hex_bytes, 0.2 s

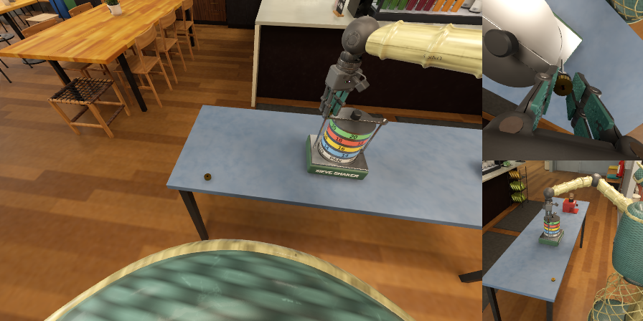R 314 428 594, -1 100 0, -98 -1 -19, 25. Base. Camera 701, 0 77 64, 100 0 0

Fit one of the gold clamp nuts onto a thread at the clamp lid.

8008008008007FE92AFFF800800800
